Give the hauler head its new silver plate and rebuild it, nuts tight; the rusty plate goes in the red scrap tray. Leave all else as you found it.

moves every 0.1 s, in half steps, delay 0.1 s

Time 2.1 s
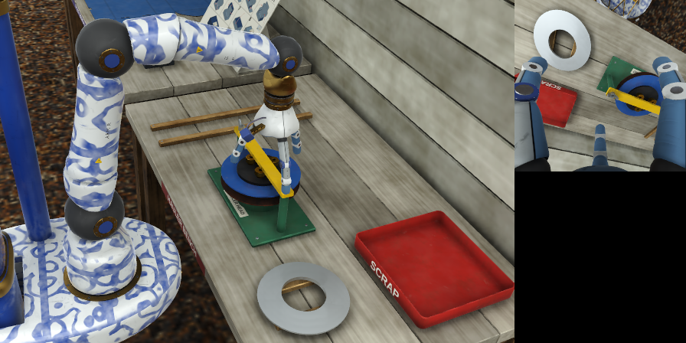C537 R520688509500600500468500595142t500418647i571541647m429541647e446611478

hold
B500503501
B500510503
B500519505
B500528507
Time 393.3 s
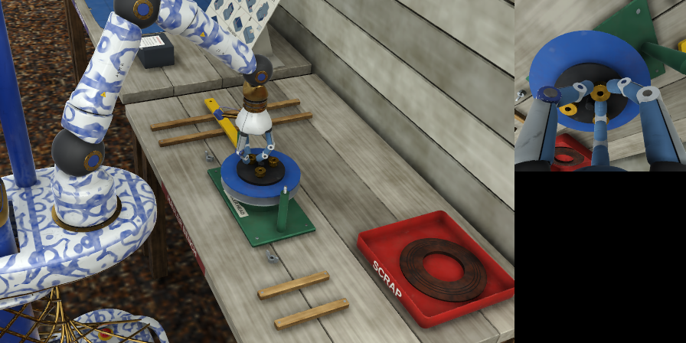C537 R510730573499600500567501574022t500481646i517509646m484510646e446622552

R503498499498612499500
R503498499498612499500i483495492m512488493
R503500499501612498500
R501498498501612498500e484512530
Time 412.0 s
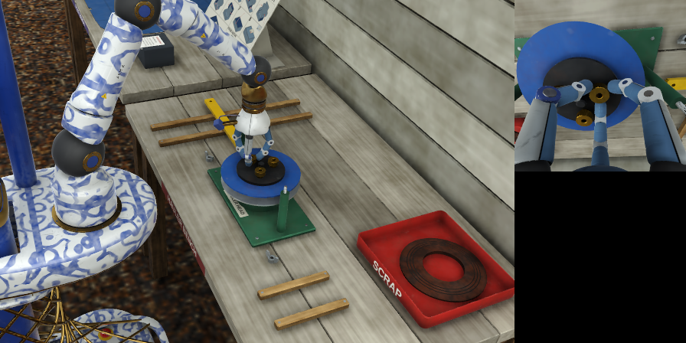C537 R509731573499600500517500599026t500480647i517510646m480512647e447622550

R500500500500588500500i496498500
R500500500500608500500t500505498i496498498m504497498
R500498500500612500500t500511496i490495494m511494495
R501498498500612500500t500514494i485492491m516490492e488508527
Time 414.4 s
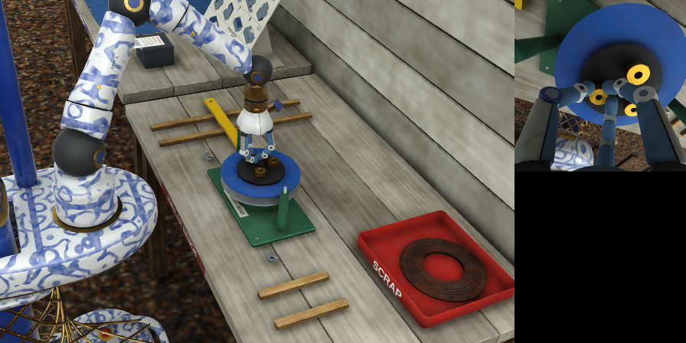C537 R511731574501600500530500405017t500483646i514503644m500518639e439629568

R488500501499536502500t500512494i483499492m490485503
R488500501502548501500m488485504
R487500501502576501500
R487502501501598503500t500512495i486496493m494485501
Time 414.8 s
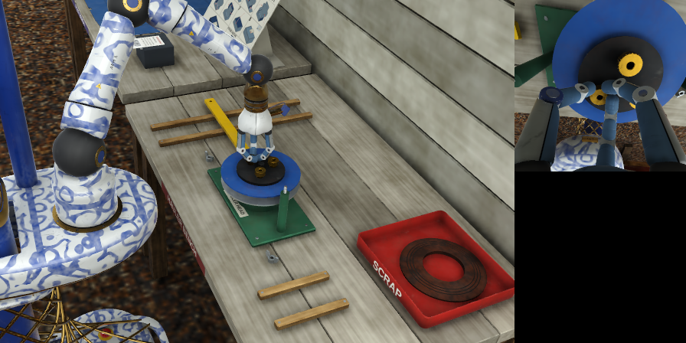C537 R511730574501600500488500401014t500485645i513502644m504517638e437631572

R484502502501608503500e482528540
R483500503502612501500e480530541
R484498506502612501500e480530539
R484498506501594503500
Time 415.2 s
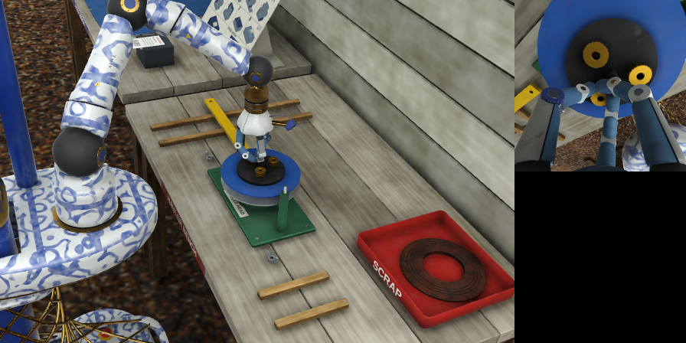C537 R511731574501600500427501432010t500486645i513494642m507508635e435636578

R486502502499552502500t500512495i485505496m493497504
hold
hold
R488504501t500513494m498499502
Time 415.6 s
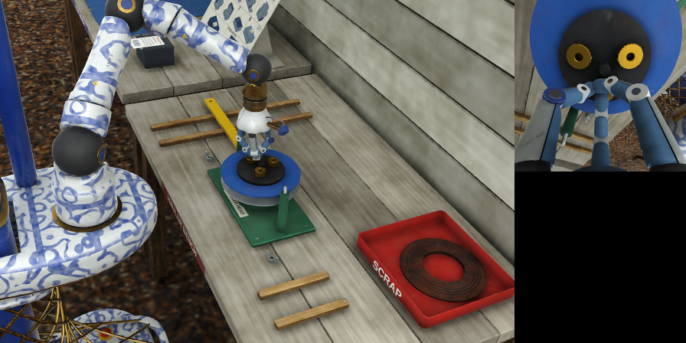C537 R511730574502600500409501460004t500486646i510491640m500502637e433639582

R498498499500500500500
hold
Rt500512494i487506496m500498500
Rt500508496i491507498m497500502
Rt500504499i496510502m492503505
R498498499500500500500
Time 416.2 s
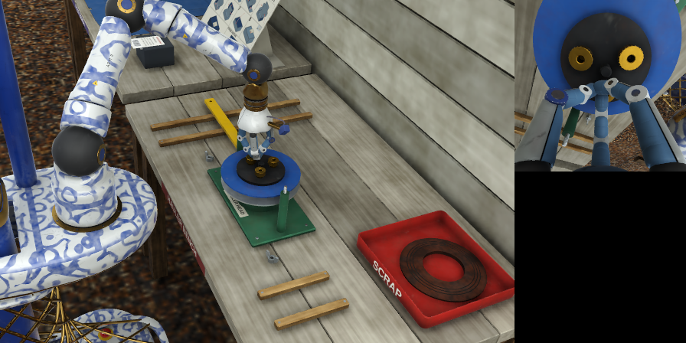C537 R511730574503600500408502460001t500489645i509493641m499502639e433639582

hold
Rt500505498i494508501m495501504
Rt500504498i495507500
R500500500500500500500
R500500500
